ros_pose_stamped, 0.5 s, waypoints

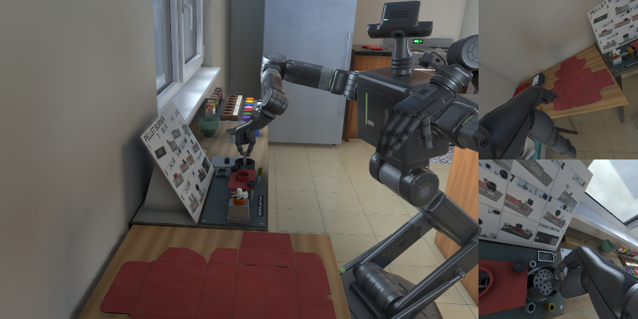R 488 -202 106, 0 1 -100, 64 -77 -1, 0, tips 15 36 124, 16 58 125, 6 45 63, -10 43 56, -22 42 51. L 328 429 333, 0 0 -100, -100 0 0, 96, tips 15 12 123, 21 -106 124, 4 -106 125, -13 -107 122, -28 -104 102. Base. Camera 922 1155 630, -27 -89 -36, -96 28 2
right_pose: {position: {x: 0.4876, y: -0.2019, z: 0.1060}, orientation: {x: -0.940, y: -0.340, z: 0.000, w: 0.004}}
right_gripper: {position: 0.0003}
right_thumb: {thumb_x: 0.0153, thumb_y: 0.0362, thumb_z: 0.1243}
right_index: {index_x: 0.0161, index_y: 0.0580, index_z: 0.1250}
right_middle: {middle_x: 0.0064, middle_y: 0.0450, middle_z: 0.0632}
right_ring: {ring_x: -0.0100, ring_y: 0.0431, ring_z: 0.0559}
right_little: {little_x: -0.0218, little_y: 0.0417, little_z: 0.0511}
left_pose: {position: {x: 0.3281, y: 0.4288, z: 0.3332}, orientation: {x: 0.707, y: -0.707, z: 0.000, w: 0.001}}
left_gripper: {position: 0.0960}
left_thumb: {thumb_x: 0.0150, thumb_y: 0.0120, thumb_z: 0.1231}
left_index: {index_x: 0.0211, index_y: -0.1056, index_z: 0.1242}
left_middle: {middle_x: 0.0040, middle_y: -0.1062, middle_z: 0.1253}
left_ring: {ring_x: -0.0126, ring_y: -0.1069, ring_z: 0.1215}
left_little: {little_x: -0.0282, little_y: -0.1044, little_z: 0.1022}
base: {forward: 0.0000, left: 0.0000, turn_left: 0.000}

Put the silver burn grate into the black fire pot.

right_pose: {position: {x: 0.4878, y: -0.2019, z: 0.0931}, orientation: {x: -0.940, y: -0.340, z: 0.000, w: 0.004}}
right_gripper: {position: 0.0002}
right_thumb: {thumb_x: 0.0168, thumb_y: 0.0473, thumb_z: 0.1209}
right_index: {index_x: 0.0178, index_y: 0.0469, index_z: 0.1209}
right_middle: {middle_x: 0.0064, middle_y: 0.0445, middle_z: 0.0631}
right_ring: {ring_x: -0.0102, ring_y: 0.0434, ring_z: 0.0557}
right_little: {little_x: -0.0213, little_y: 0.0413, little_z: 0.0514}
left_pose: {position: {x: 0.3280, y: 0.4289, z: 0.3332}, orientation: {x: 0.707, y: -0.707, z: 0.000, w: 0.002}}
